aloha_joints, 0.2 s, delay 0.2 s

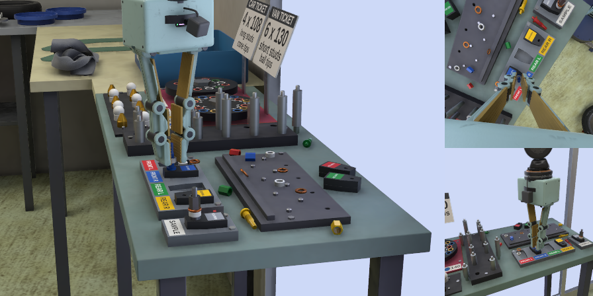R joints 30 39 100 0 41 -50, 711 -390 860, 0 0 -100, -35 94 0, 15. Torso joints 18. Camera -410 -229 1208, 93 -20 -29, -21 -98 0
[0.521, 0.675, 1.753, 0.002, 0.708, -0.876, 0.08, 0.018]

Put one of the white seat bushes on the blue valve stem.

[0.521, 0.683, 1.758, 0.002, 0.695, -0.876, 0.07, 0.018]
